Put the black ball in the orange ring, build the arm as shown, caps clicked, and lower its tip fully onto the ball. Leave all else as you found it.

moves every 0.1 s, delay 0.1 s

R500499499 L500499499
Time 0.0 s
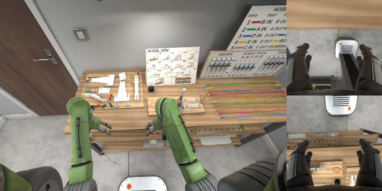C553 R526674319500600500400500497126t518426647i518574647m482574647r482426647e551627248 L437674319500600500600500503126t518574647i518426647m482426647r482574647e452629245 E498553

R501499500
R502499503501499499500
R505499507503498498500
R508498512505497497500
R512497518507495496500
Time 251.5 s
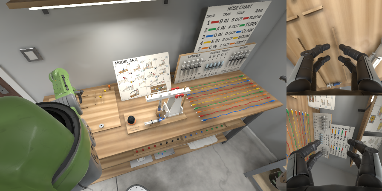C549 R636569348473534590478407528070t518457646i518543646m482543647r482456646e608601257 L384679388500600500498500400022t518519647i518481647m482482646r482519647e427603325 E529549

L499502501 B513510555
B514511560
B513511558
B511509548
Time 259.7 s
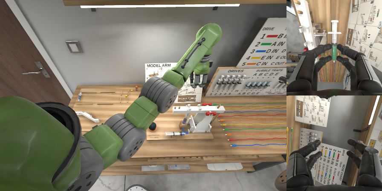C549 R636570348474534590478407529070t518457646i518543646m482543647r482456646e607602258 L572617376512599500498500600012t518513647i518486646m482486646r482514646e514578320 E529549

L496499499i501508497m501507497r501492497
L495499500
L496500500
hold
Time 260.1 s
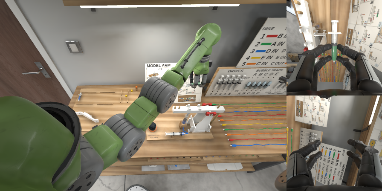C549 R636570348474534590478407529070t518457646i518543646m482543647r482456646e607602258 L571617376512599500498500600012t518513647i518486646m482486646r482514646e514579321 E529549

hold
hold
B499499500
B491495500
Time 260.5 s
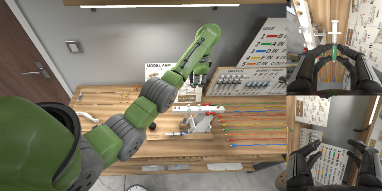C549 R636570348474534590478407529070t518457646i518543646m482543647r482456646e607602258 L571617376512599500498500600012t518513647i518486646m482486646r482514646e514579321 E529549

B477487501
B464480501
L498494489 B458477501
B459478500
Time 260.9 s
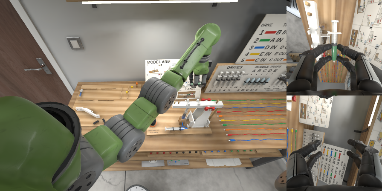C549 R635570346473535590478407529070t518457646i518543646m482543647r482456646e607602257 L571618374512599499498501600012t518513647i518486646m482486646r482514646e513579319 E529549

B467482500
B481489500
hold
hold
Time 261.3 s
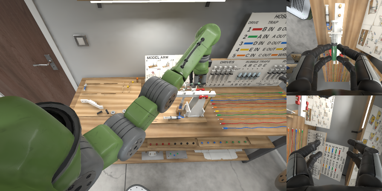C548 R636569350474533591478406528070t518457646i518543646m482543647r482456646e607602264 L571616378512599501498499600012t518513647i518486646m482486646r482514646e514579327 E529549

hold
hold
hold
hold
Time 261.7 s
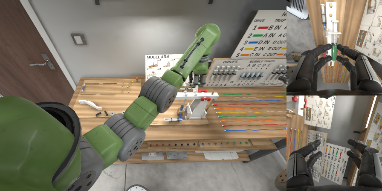C549 R636571347473535590478407529070t518457646i518543646m482543647r482456646e607601255 L571618375512599499498501600012t518513647i518486646m482486646r482514646e514578318 E529549

hold
hold
hold
L498502504499500500500
